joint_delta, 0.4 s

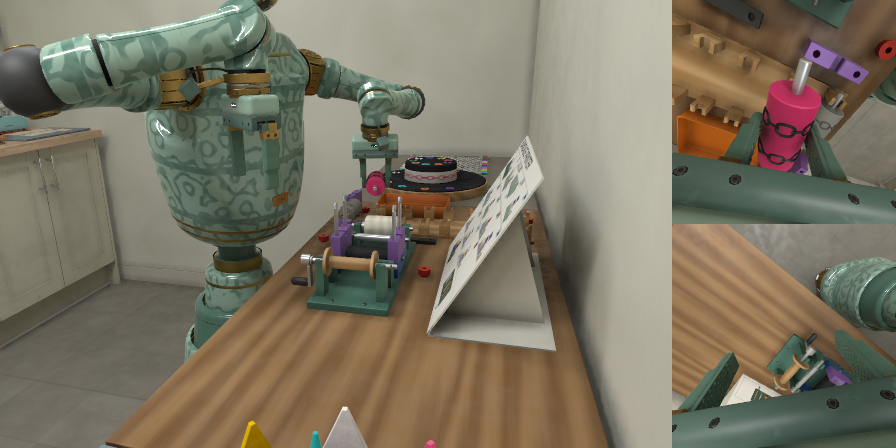R joints 99 76 -77 128 -126 126 -56, 363 -330 260, 0 0 -100, -90 43 0, 110. L joints 73 49 -79 139 129 -136 -104, 299 207 129, -8 18 -98, -90 -43 -1, 48. Torso joints 320. Base. Camera 883 -932 424, -50 81 -30, 85 52 -3

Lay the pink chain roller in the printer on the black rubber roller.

R499501500500501499500500 L605342479360552575744492 B500500500
